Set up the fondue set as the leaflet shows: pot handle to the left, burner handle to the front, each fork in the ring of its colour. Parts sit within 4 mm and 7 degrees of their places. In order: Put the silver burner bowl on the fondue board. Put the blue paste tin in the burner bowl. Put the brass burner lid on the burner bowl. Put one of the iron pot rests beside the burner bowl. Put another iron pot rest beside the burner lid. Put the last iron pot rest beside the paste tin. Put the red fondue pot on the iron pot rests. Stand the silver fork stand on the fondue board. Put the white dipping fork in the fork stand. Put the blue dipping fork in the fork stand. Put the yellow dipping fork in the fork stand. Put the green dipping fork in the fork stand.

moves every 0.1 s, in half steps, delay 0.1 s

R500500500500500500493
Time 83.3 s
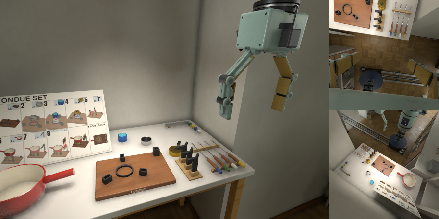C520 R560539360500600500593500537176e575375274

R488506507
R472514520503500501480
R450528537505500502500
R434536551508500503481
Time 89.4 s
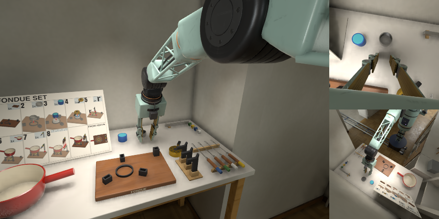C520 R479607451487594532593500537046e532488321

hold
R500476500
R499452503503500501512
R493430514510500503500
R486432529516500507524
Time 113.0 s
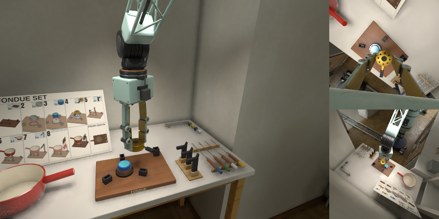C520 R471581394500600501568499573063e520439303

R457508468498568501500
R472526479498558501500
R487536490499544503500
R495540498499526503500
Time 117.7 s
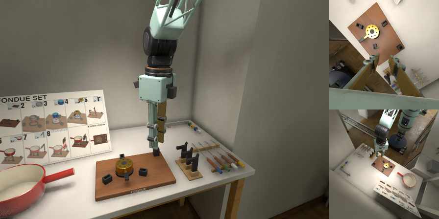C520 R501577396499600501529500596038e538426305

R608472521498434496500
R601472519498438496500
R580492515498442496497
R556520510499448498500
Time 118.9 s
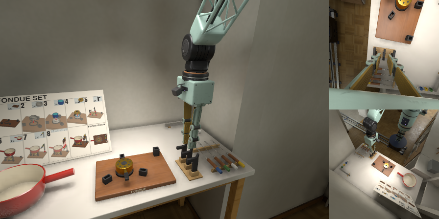C520 R526583401500600500462500593028e552427310

R499520498
R497540499
R497552499
R500546500
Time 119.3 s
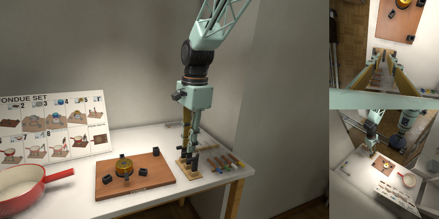C520 R526590401500600500462500593028e551432312

R500536500
R500526500
R499514498
R500504500
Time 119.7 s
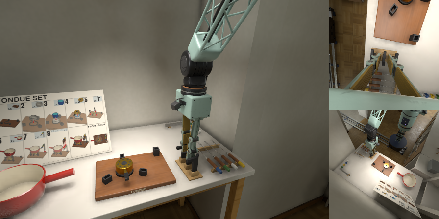C520 R526596401500600500462500593028e551435314

hold
R500498500500500500472
hold
hold
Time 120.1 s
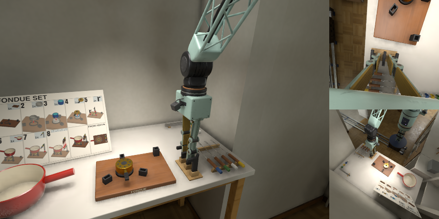C520 R526596401500600500462500593018e551435314

hold
hold
hold
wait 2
R500474500
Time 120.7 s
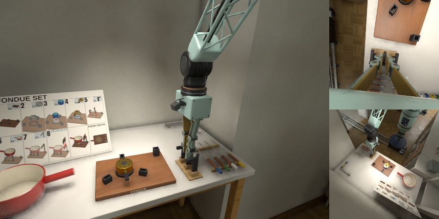C520 R526596401500600500462500593009e551435314

R498448501500506500500
R488432496500532500500
R475440493500558500500
R453456485497570499500
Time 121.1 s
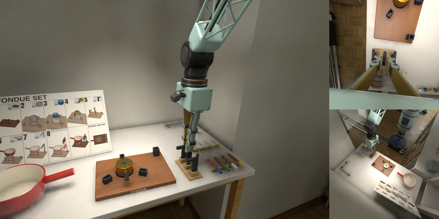C520 R524585400499600501479499598009e550427309

R433472478497572499500
R423486475497570499500
R420486474500570500500
R420486474501570502500
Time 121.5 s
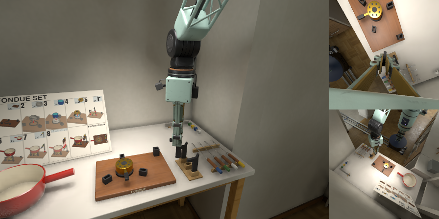C520 R510579395501600500532500595009e541425305

R420488472499570503500
R420488472499570503500
R420488474498572501500
R419486475500572500500
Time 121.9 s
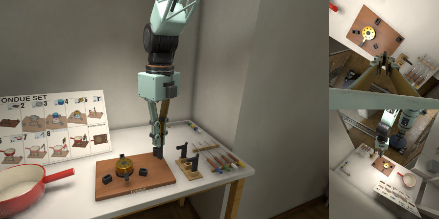C520 R492577389500600500577500564009e531424301

R420488474500570500500
R420488472501570502500
R418488473501572502500
R420486474499572503500
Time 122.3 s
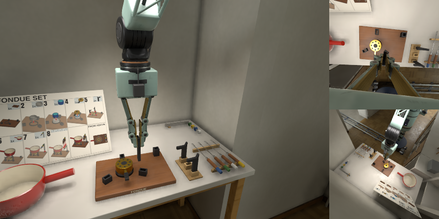C520 R475574384501600500599499515009e521425296

R420488474499570503500
R426496476501570502500
R435506479501568502500
R458524487501562502500
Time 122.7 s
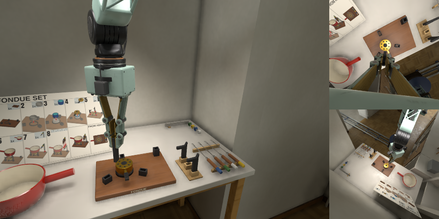C520 R458572378501600500592499462009e511428292

R480536493501548502500
R495542498499528503500
R500536500499514503500
R500530500
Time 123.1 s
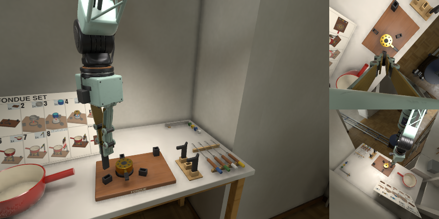C520 R454580377501600500576499435009e509434294

R500522500
R500512500
R500504500
hold
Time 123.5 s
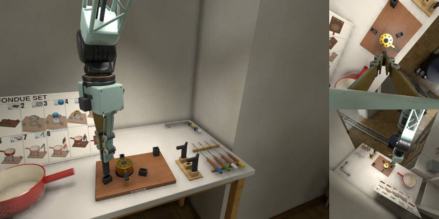C520 R454584377500600499576499434009e509436294

hold
hold
R500502500
R500506500
R500510500
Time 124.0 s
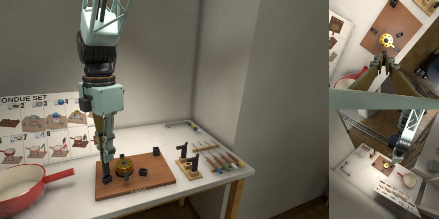C520 R454585377500600499576499434009e509436295

R500510500
R500512500
R500512500
R500512500
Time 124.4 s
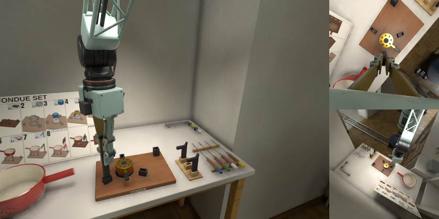C520 R454588377501600500576499434009e508438295

R499510498501500502500
R500510500
R500510500
R500510500
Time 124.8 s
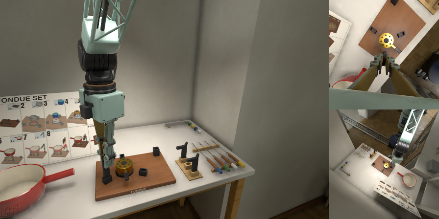C520 R454590377500600500576500434009e508439295

R500510500
R500510500
R498510501
R498506501
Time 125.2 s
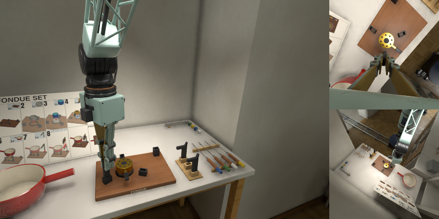C520 R454593377500600500576500434009e508441296

R500502500
hold
hold
hold
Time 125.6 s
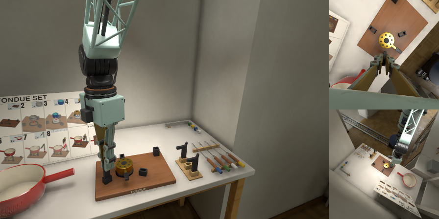C520 R454593377500600500575500434009e508440296

hold
R500502500500500500511
R500500500500500500515
hold
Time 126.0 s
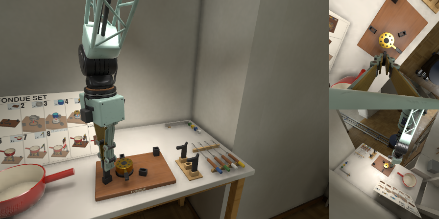C520 R454593377500600500576500434024e508441296

hold
hold
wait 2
R500472500
R503444501
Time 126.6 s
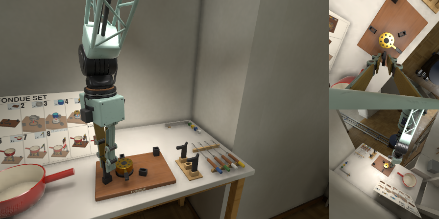C520 R454591377500600500576500434024e508439296

R513422505500506500500
R529428514500512500500
R566448534498516501500
R598472549497518499500
